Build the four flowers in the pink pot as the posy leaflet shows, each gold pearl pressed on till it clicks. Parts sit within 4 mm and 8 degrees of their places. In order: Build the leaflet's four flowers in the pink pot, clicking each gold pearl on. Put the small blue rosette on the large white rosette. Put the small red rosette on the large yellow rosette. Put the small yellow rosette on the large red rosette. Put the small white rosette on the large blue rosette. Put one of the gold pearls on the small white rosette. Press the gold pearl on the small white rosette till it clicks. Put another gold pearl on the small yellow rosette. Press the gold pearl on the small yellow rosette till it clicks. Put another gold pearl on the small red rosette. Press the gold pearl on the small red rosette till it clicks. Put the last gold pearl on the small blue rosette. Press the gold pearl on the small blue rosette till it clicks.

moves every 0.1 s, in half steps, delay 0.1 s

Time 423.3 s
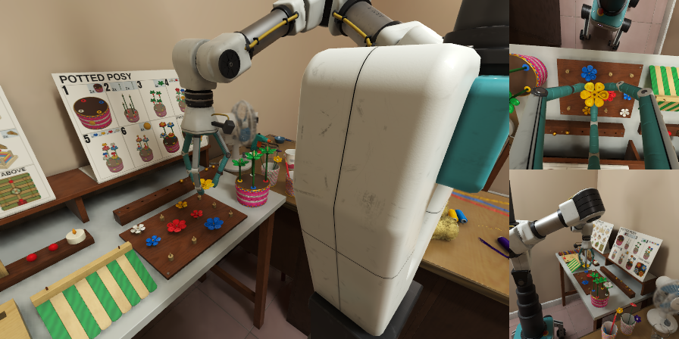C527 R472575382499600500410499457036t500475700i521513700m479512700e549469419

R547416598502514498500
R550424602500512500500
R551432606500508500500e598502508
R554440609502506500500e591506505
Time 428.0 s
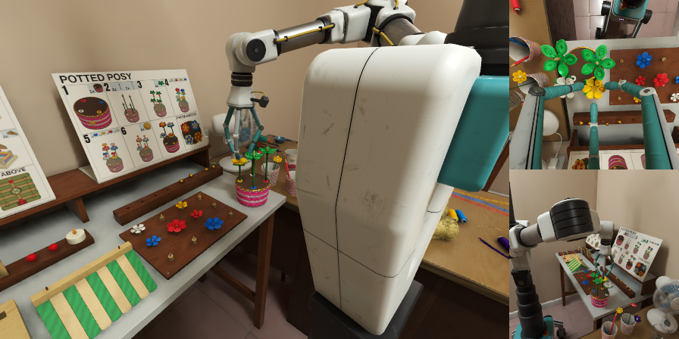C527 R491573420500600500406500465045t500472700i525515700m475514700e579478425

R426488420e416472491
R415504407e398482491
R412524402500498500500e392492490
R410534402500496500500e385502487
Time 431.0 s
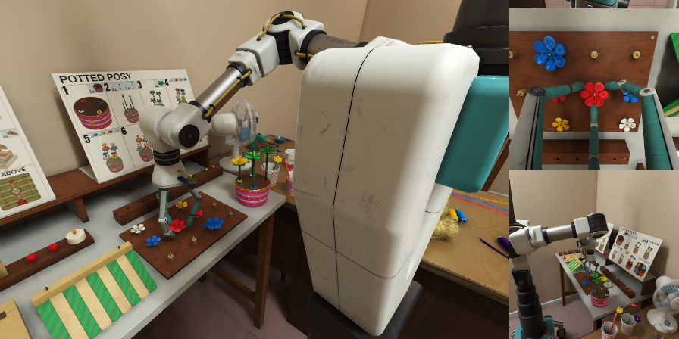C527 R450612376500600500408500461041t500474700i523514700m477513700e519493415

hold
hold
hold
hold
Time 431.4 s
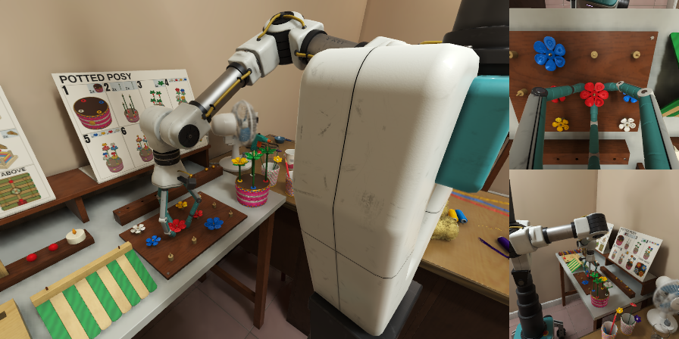C527 R450612376500600500408500461036t500475700i521513700m479512700e519493415

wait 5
R499486496
R500468498
R502442498e516466501
R504420501e524448499
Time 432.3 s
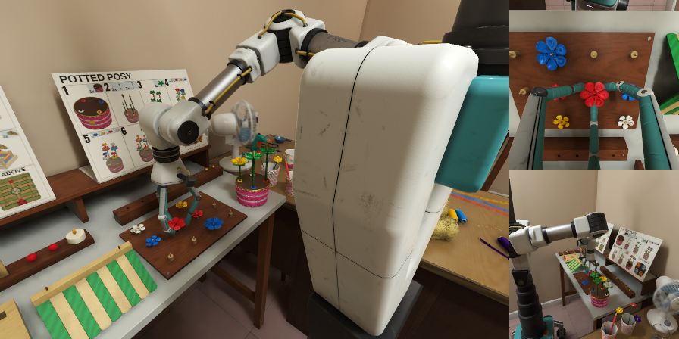C527 R450608376500600500408500461036t500475700i521513700m479512700e520490415

R512396508500502500500
R523384513
R537380523500504498500
R549384530500504498500e581440514
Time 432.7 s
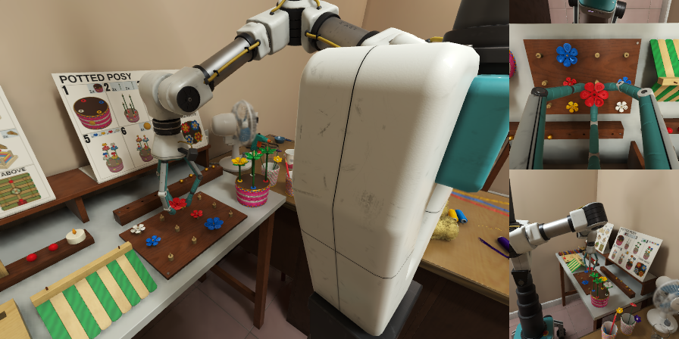C527 R453589378499600500407499462036t500475700i521513700m479512700e529479416

R560392541502506498500e591442514
R571400546502506500500e601452515
R581412553500506498500e612464519
R586422558500506498500e619476520
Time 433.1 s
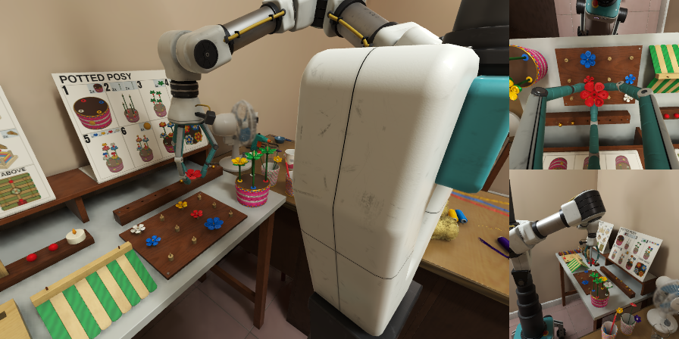C527 R465572386499600500406499465036t500475700i521513700m479512700e546470419

R591432563500506498500e622486517
R596442566502506498500e624494515
R600452567e627504512
R598460567502504498500e624512509
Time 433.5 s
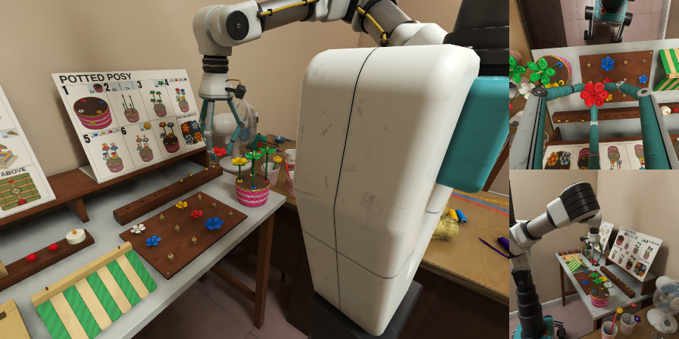C527 R481561398499600500405499468036t500475700i521513700m479512700e568468421

R588470561e611520505
R574478550e593522503
R547488531500502498500e557516500
hold
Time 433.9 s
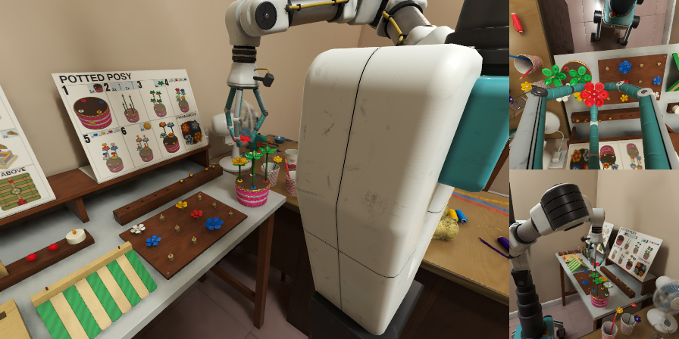C527 R494557407499600500405499470036t500475700i521513700m479512700e582470422

hold
hold
R499498496
hold
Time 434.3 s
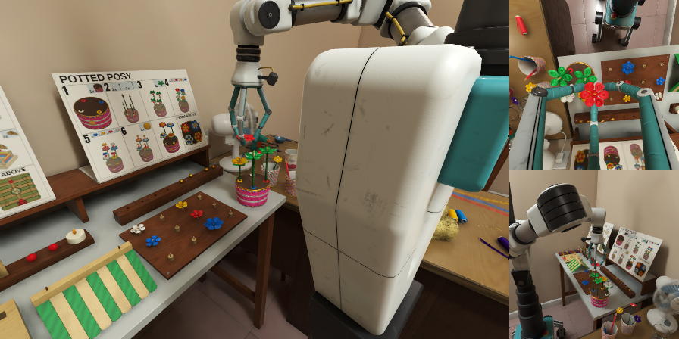C527 R495557408500600500405500470036t500475700i521513700m479512700e585471422

R511498506
R533502520
R554504536
R573508548
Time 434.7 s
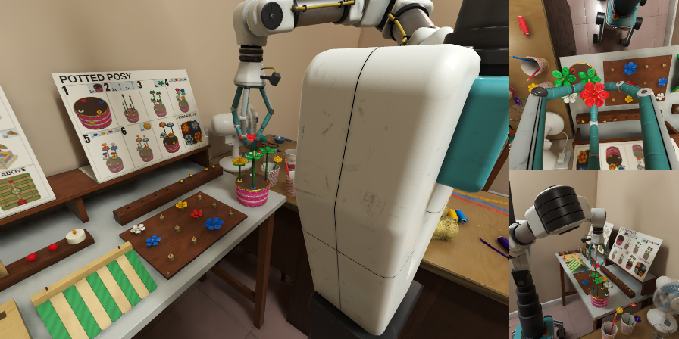C527 R500558411500600500405500470036t500475700i521513700m479512700e590474422

R576514549502498500500e585544494
R566524541
R545530527
R523532514
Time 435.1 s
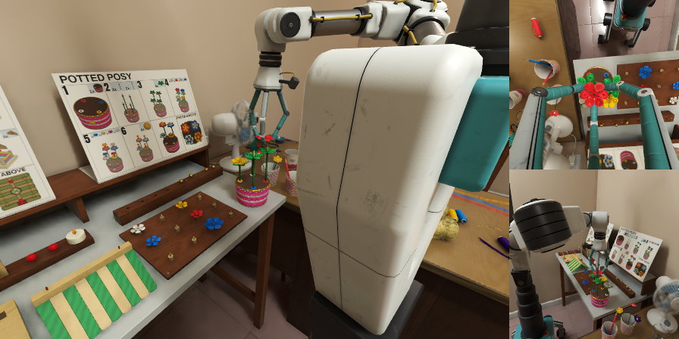C527 R511561419499600500405499469036t500475700i521513700m479512700e601479421

R509530504
R502526500
R499518496500500500500
hold
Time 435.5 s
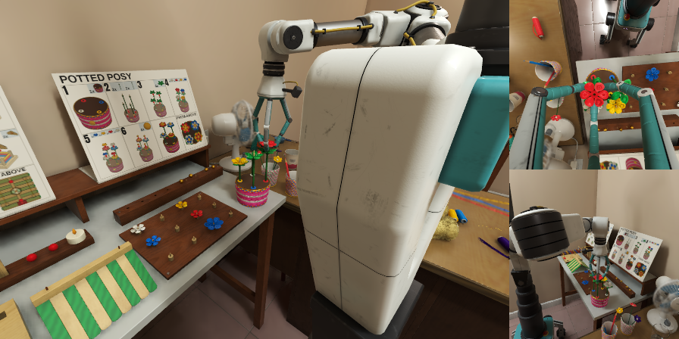C527 R513566420500600500405500469036t500475700i521513700m479512700e604483422

hold
hold
hold
Rt500494500i506503500m494504500
hold
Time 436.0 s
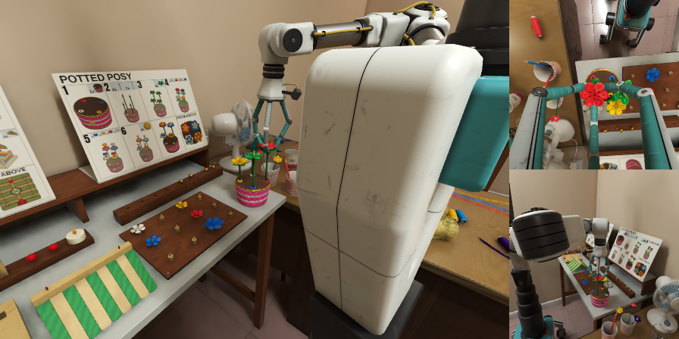C527 R513567420500600500405500469036t500475700i521513700m479512700e604484422

Rt500494499
Rt500496499m497502499
Rt500499500m499500500
hold
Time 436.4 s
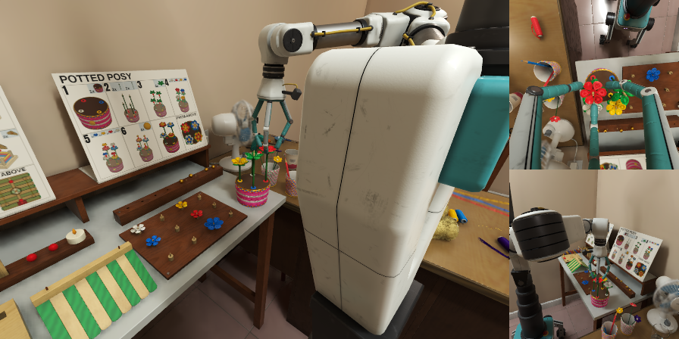C527 R513567420500600500405500469051t500468699i527516700m472516699e604484422

Rm501499500
hold
hold
R494466491
R484436481500498500500
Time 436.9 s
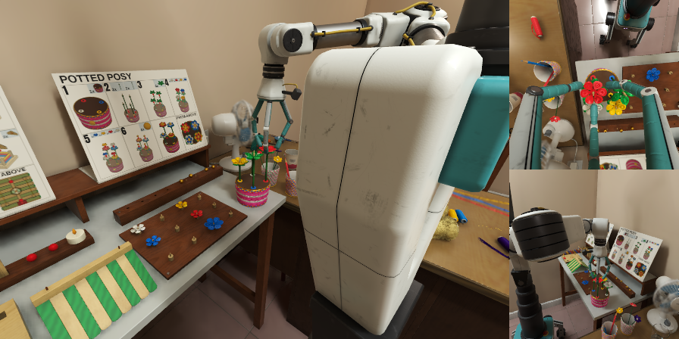C527 R513566420500600500405500469050t500468700i527516700m473515699e604483422

R460428455500494500500e466450493
R438444429500488500500
R420468411500484500500
R412490404500480500500
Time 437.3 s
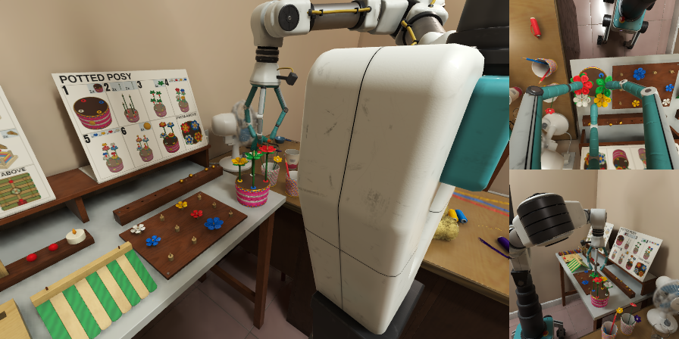C527 R504556411500600500407500464050t500468700i527516700m473515699e594474421

R414512404500476500500e395468504
R417530405500474500500e392476502
R422550410498470500500e392490502
R427566417498470500500
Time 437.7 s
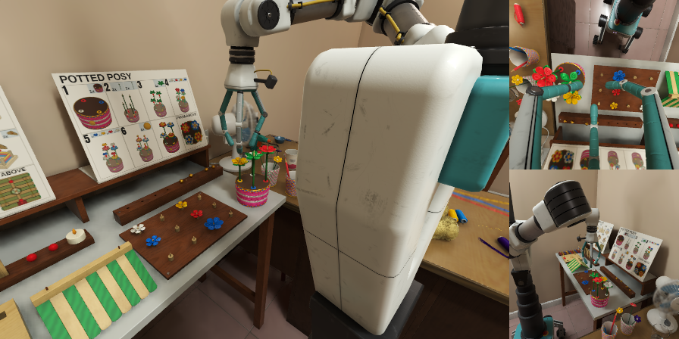C527 R489561395501600501413501450050t500468700i527516700m473515699e573468421

R436584428498470502500
R444596436498470502500
R456608448498474502500e414548510
R465614458500478502500
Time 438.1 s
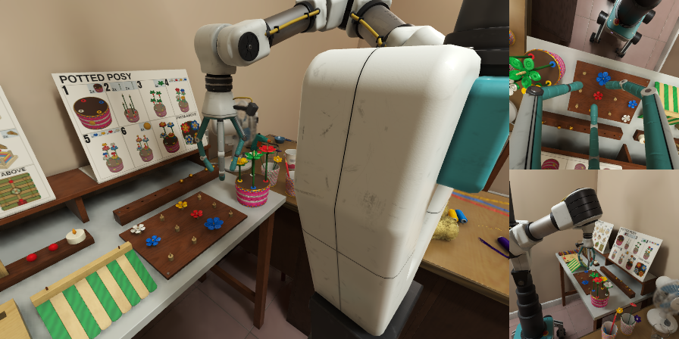C527 R479577384501600500423501436050t500468700i527516700m473515699e555473422

R475620468500482502500
R483622477500486502500
R491610486500490502500e460568513
R494592491e471556510
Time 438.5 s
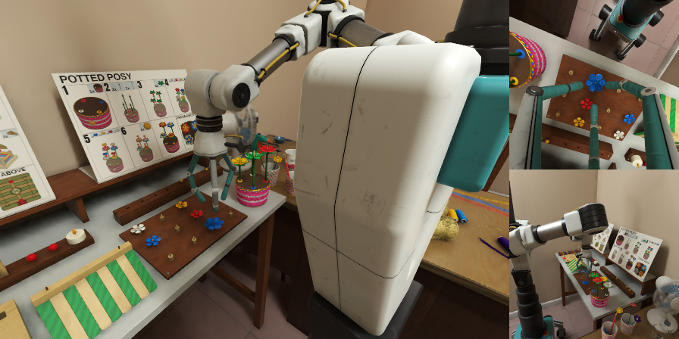C527 R475595380501600500429501429050t500468700i527516700m473515699e545481424

R499556494e485534505
R499526496
R500506498
hold
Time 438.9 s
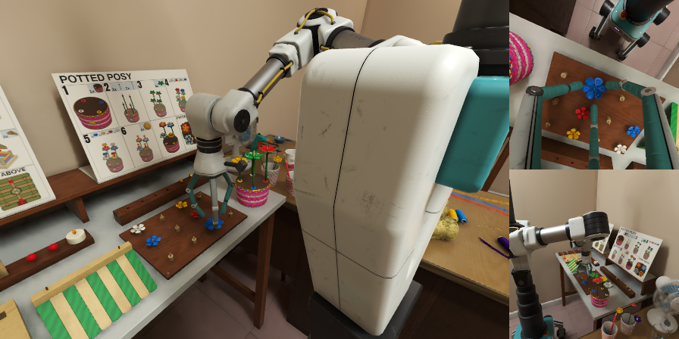C527 R474605379500600501430500428050t500468700i527516700m473515699e541489425

hold
hold
R502516498
R504534497
R503540495
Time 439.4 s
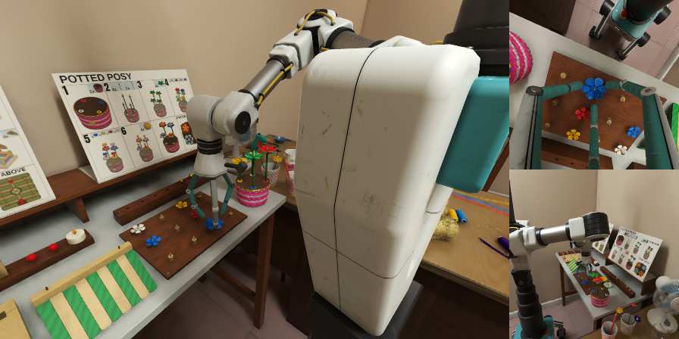C527 R475608379500600500430500428050t500468700i527516700m473515699e540490425

R499532496
R499518496
R500508498
hold
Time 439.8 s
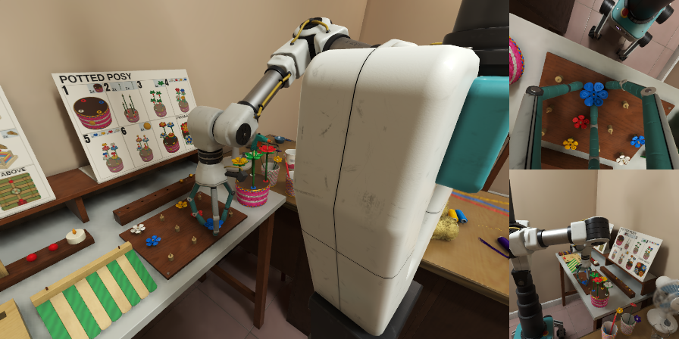C527 R475612379500600500430500428050t500468700i527516700m473515699e539494425

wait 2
Rt500507500i494497499m506497500
hold
Ri495497500
hold
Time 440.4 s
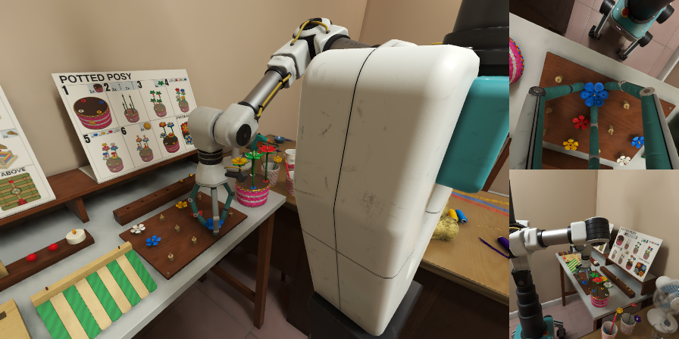C527 R475612379500600500430500428038t500475700i522513699m478513699e539494425

hold
hold
hold
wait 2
R500486498
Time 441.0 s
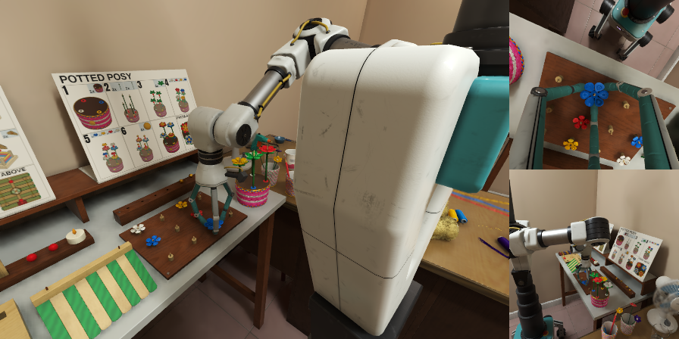C527 R475612379500600501430500428036t500475700i521512700m479512699e539494425

R500470498
R502446498500502500500
R504424499500506500500e528452496
R509402504500512500500e542434493
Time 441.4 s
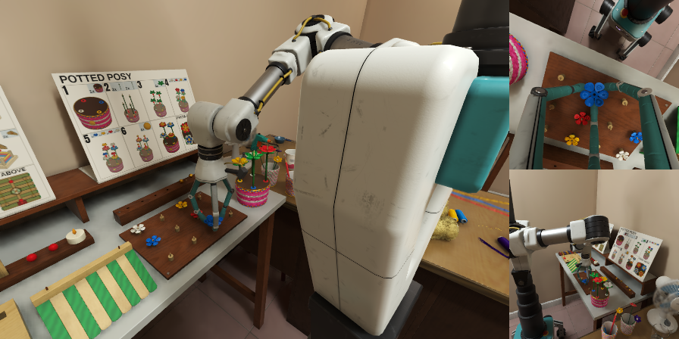C527 R475607379500600500430500429036t500475700i521512700m479512699e542489425

R513386512500518500500
R520380518500526498500
R528380525500532498500
R534382534500538498500e584442491
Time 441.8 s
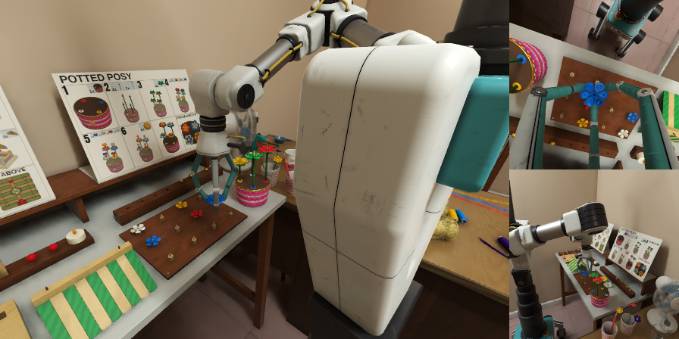C527 R477588382499600500422500438036t500475700i521512700m479512699e552477424

R539384539500540500500e590450489
R544388544500538500500e596456488
R549394547500536498500e596466488
R552398552500530498500e596476488
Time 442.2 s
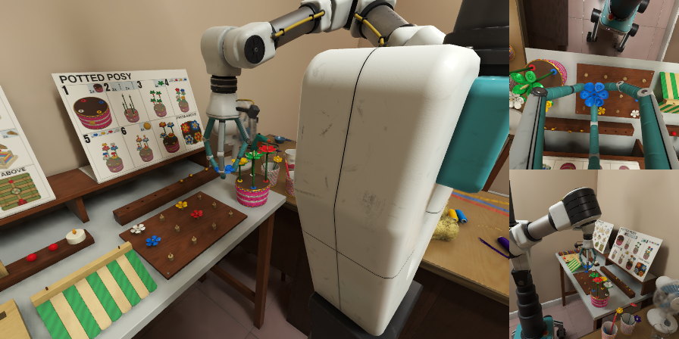C527 R484568389499600500410499457036t500475700i521512700m479512699e569469422

R555402558500524498500e594486488
R558408563e594496488
R561418565502508498500e590504489
R557440559e576512492
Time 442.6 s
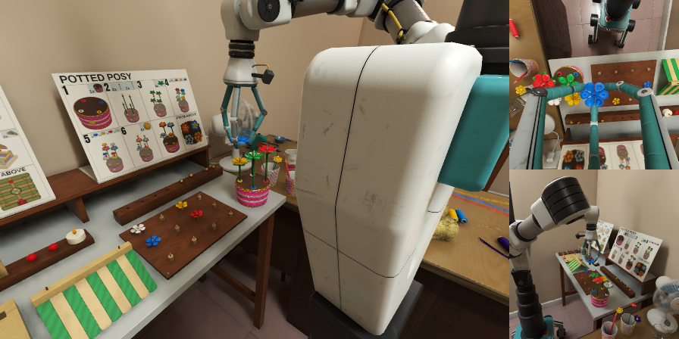C527 R494552400499600500405499469036t500475700i521512700m479512699e585467420

R549464549
R531482530
R515492513
hold
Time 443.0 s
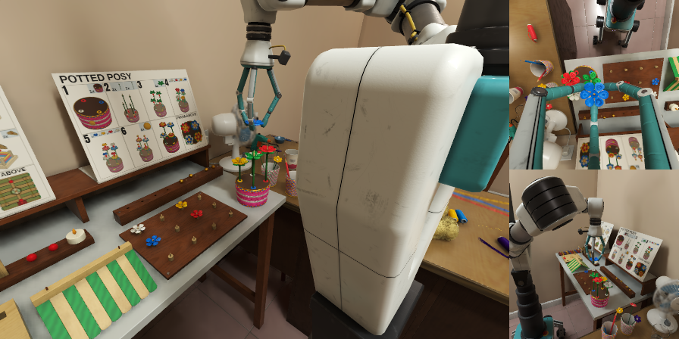C527 R502545408499600500404499470036t500475700i521512700m479512699e593469419

hold
R499498496500500500500
hold
R500510498
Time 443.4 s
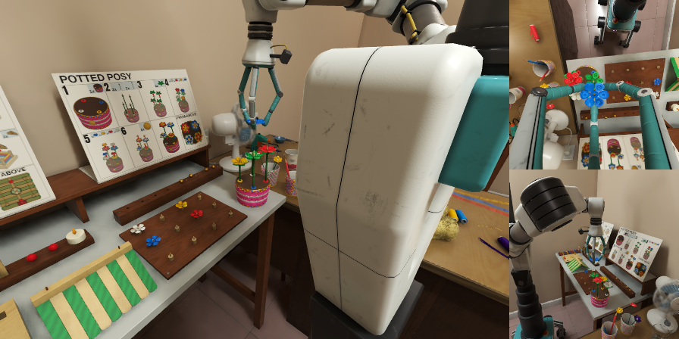C527 R502545409500600500404500470036t500475700i521512700m479512699e593469419

R498532498
R498556500
R498570500e499528515
R498572500
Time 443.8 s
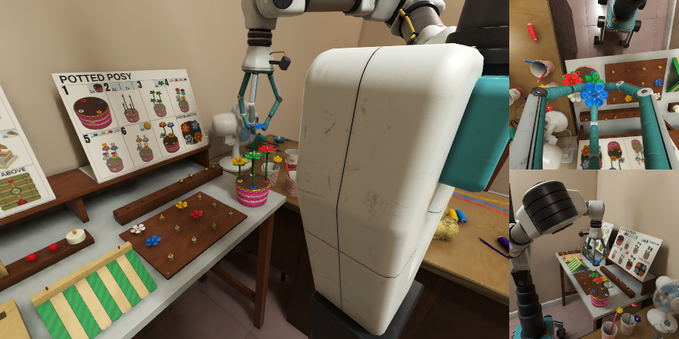C527 R502552409500600500404500470036t500475700i521512700m479512699e592472421

R500564498
R500552498
R500538498
R499528496
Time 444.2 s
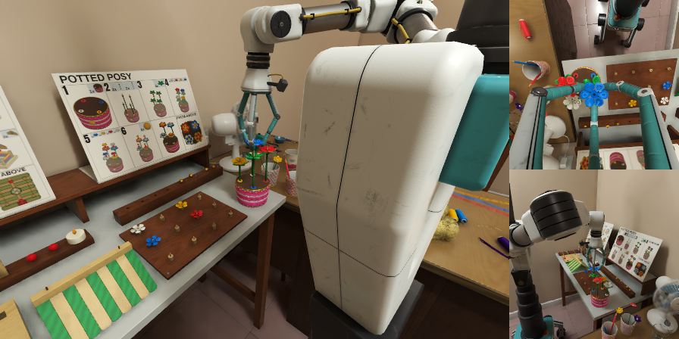C527 R502563409500600500404500470036t500475700i521512700m479512699e591476423

R499522496
R502516498
R502508498
hold
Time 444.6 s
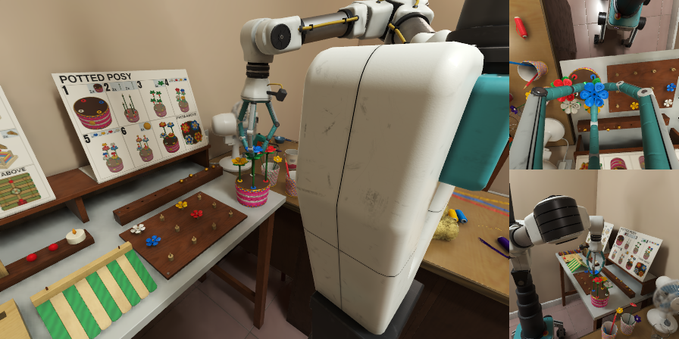C527 R502567409500600500405500470036t500475700i521512700m479512699e591477424

R499498496
hold
hold
Rt500493500i506503500m494503500
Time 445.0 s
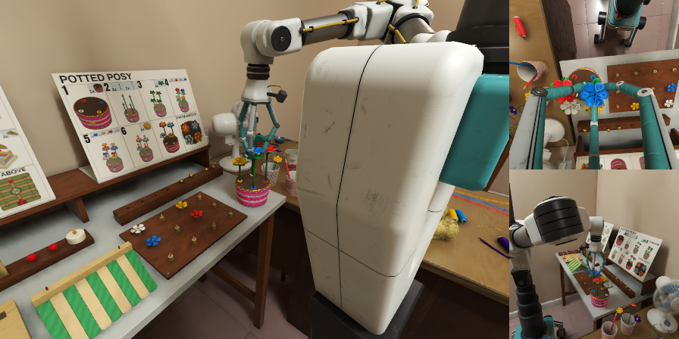C527 R502567409500600500404500470036t500475700i521512700m479512699e591478424

hold
hold
Rt500497500m497502500
Rt500499500m499501500
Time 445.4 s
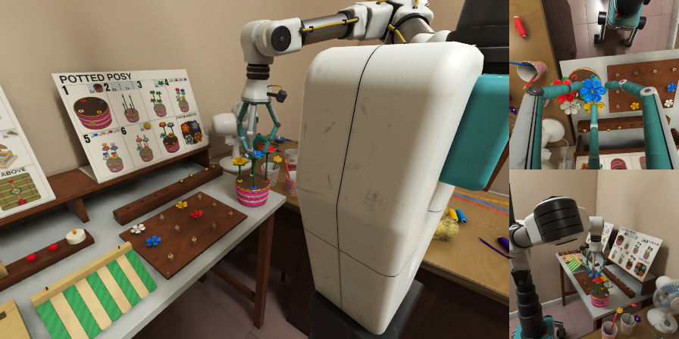C527 R502567409500600500404500470049t500469700i527515700m473515699e591478424

Rt500501500
Rt500501500
hold
hold
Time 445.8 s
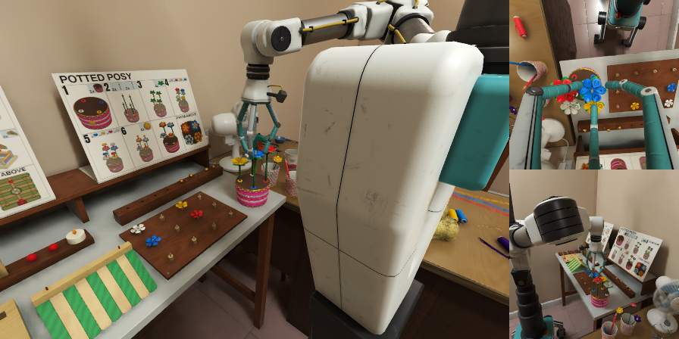C527 R502567409500600500404500470050t500469700i527515700m472516699e591478424

R492468491500498500500
R480442482e490472490
R453444461e457456489
R426468438500496500500e416454491
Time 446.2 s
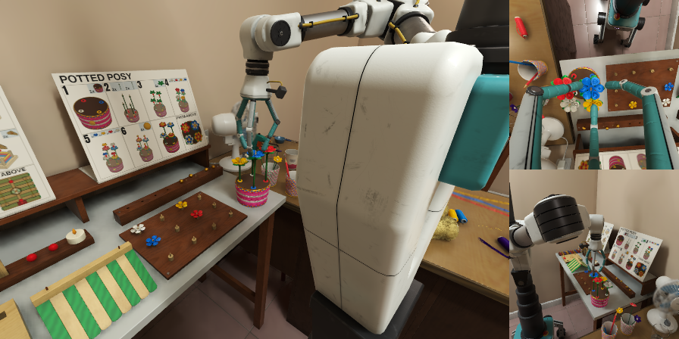C527 R500562408499600500405499470050t500469700i527515700m472516699e588473422

R407496426
R400514421500494500500
R402526421500494500500
R402534421500492500500e379494489
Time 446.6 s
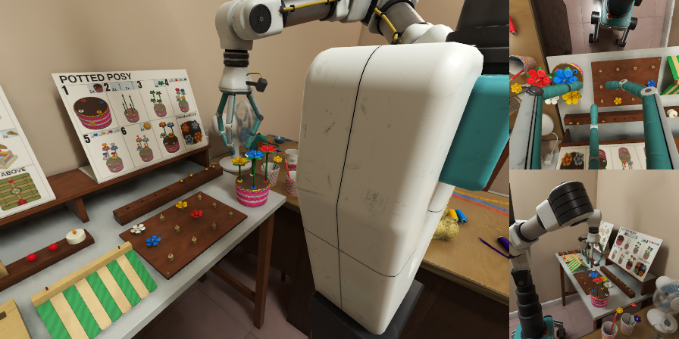C527 R484561396500600500406500467050t500469700i527515700m472516699e567468421

R404540422500492500500e380498482
R404544424500490502500e383508480
R407550426498490502500e385520479
R409554427498490502500e389528476
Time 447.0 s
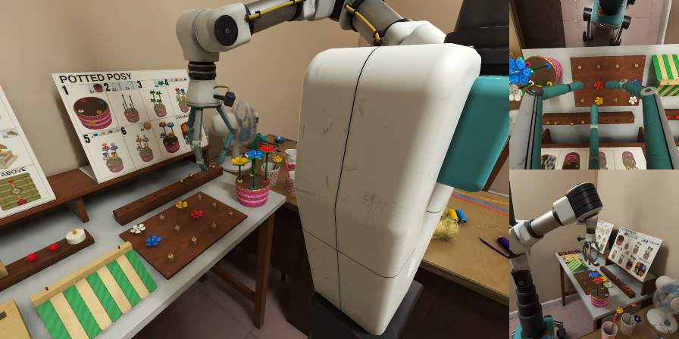C527 R470567385501600501407501463050t500469700i527515700m472516699e549467418

R413560428498492502500e390534472
R416568432500492502500e393538467
R421576435500492502500
R426584440
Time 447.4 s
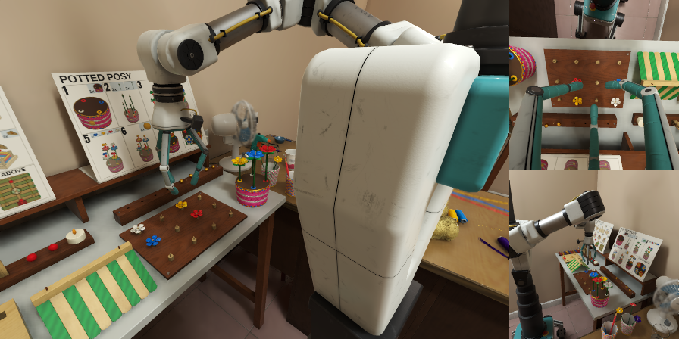C527 R452579372501600500409501458050t500469700i527515700m472516699e524474411

R436594446500496502500
R446600456500496502500
R463596469e447560482
R480582482e460550486
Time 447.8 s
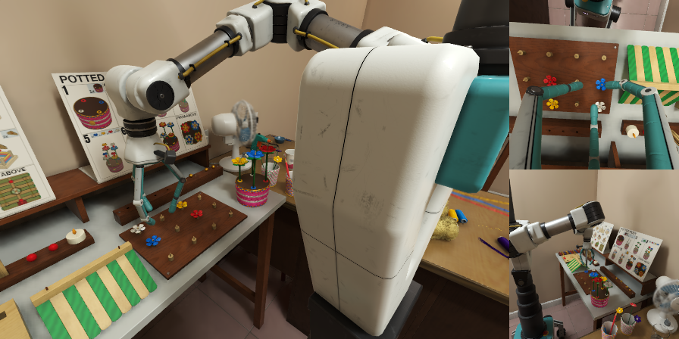C527 R441596363501600500411501455050t500469700i527515700m472516699e510485406

R492552489
hold
R500506498
hold
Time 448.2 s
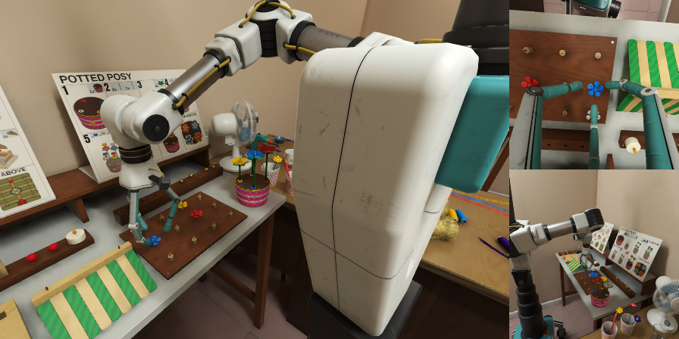C527 R439605362500600500411500455050t500469700i527515700m472516699e508489405

hold
hold
R502518498
R502534498
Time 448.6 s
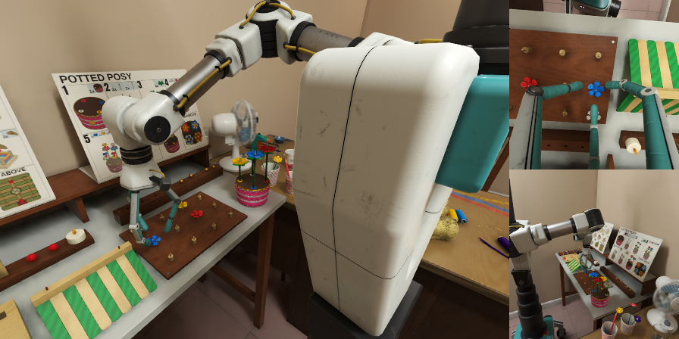C527 R440606362500600500411500455050t500469700i527515700m472516699e508489405

R502540498
R500532498
R499518496
hold
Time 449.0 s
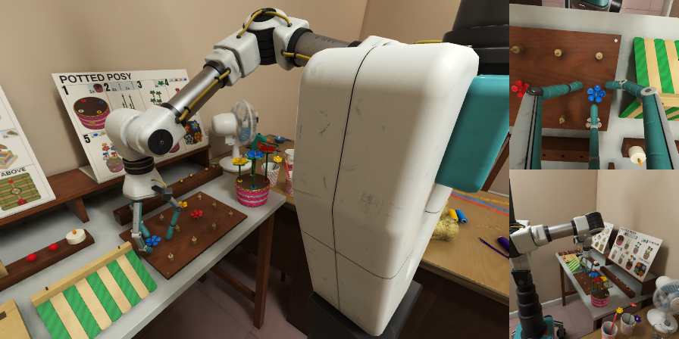C527 R440612362500600500411500455050t500469700i527515700m472516699e506493405

hold
hold
Rt500506501i493496500m506497501
hold
Rt500507500i493496500m506496500
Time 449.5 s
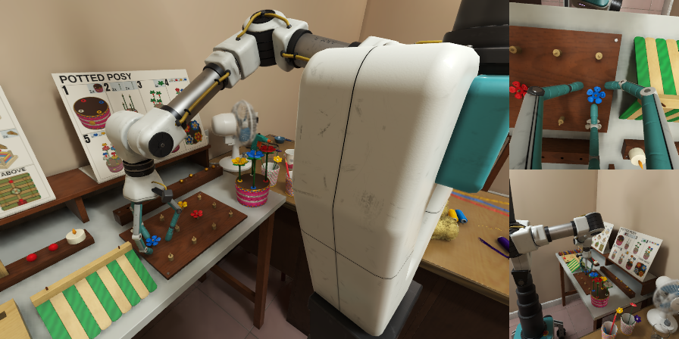C527 R440612362500600500411500455040t500473700i522512700m477514700e506494405

Rt500508499i495497499m506496499
Rt500508499i497498500
Ri498499500
Rt500502500
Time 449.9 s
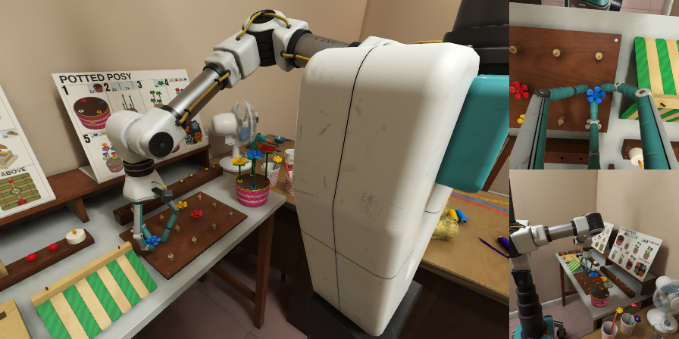C527 R440612362500600500411500455026t500482699i518510700m482510699e506494405

hold
hold
hold
hold
R500486498
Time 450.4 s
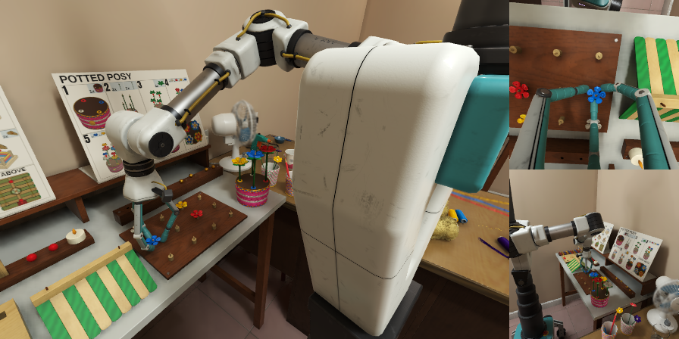C527 R440612362500600500411500455026t500482700i517510700m482510699e506494405

R502470500
R504444501e517466505
R507424505500502500500e528452508
R518404517500504500500e544440515
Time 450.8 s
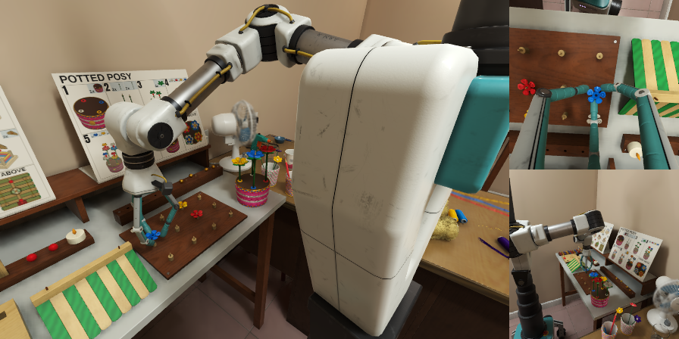C527 R440604362499600500411500455026t500482700i517510700m482510699e509489406

R531394532500506500500e560438524
R545394548500508500500e576438531
R557402559500510498500e587444535
R563412568500512498500
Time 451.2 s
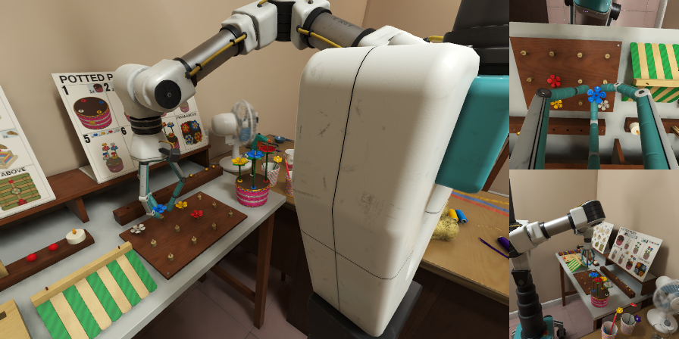C527 R446589369499600500409499458026t500482700i517510700m482510699e517480409

R569420573500514498500
R571426577500516498500
R576432580502516498500e609470530
R578440582502516498500e610476526
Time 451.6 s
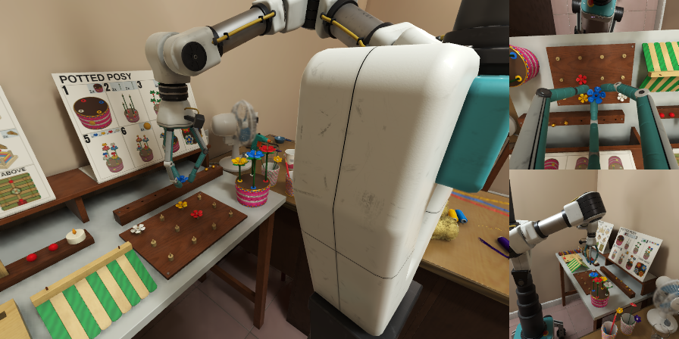C527 R459574384499600500405499467026t500482700i517510700m482510699e540471417

R579444584502514500500e611482522
R579450586500514498500e611492522
R580452587500512498500e610498518
R582458589500510498500e612506515
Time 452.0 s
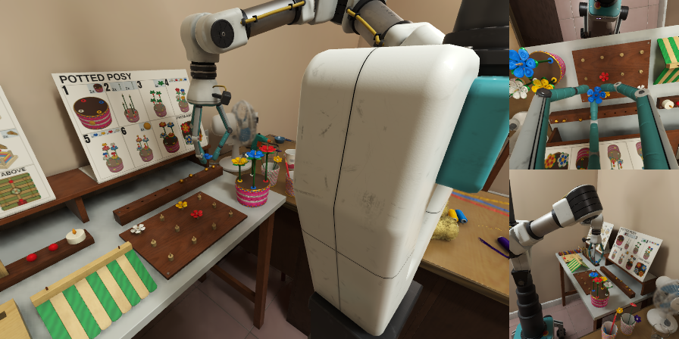C527 R473565399499600500403499475026t500482700i517510700m482510699e560469421

R582462589502508500500e609512512
R584468591502508498500e606518508
R584472591e601522505
R585480593e597530504
